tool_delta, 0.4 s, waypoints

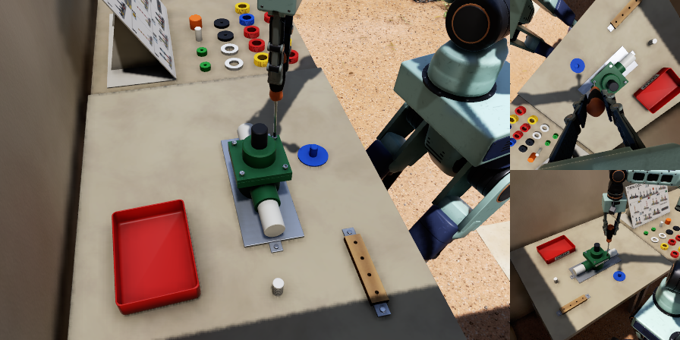R 45 446 659, -1 100 0, -30 0 -95, 32. Base. Camera 717, 0 74 67, 100 -1 0

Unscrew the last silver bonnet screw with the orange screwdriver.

R499500486500500500492 B500500500
